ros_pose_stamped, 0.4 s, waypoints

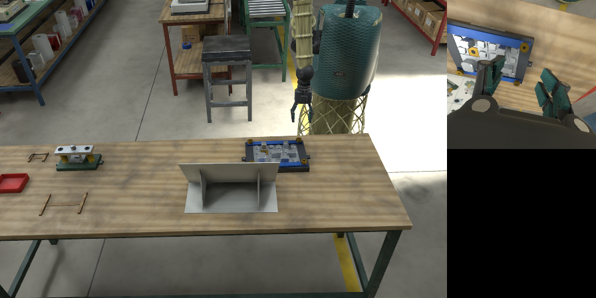R 549 -149 191, 26 4 -97, -19 98 -1, 70. Base. Camera 2095 -18 1276, -72 -26 -64, -30 95 -5
pose: {position: {x: 0.5493, y: -0.1487, z: 0.1905}, orientation: {x: -0.097, y: 0.987, z: 0.009, w: 0.131}}
gripper: {position: 0.0702}
base: {forward: 0.0000, left: 0.0000, turn_left: 0.000}

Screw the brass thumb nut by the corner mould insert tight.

pose: {position: {x: 0.5511, y: -0.1498, z: 0.1979}, orientation: {x: -0.097, y: 0.985, z: 0.009, w: 0.139}}
base: {forward: -0.0001, left: 0.0000, turn_left: 0.000}
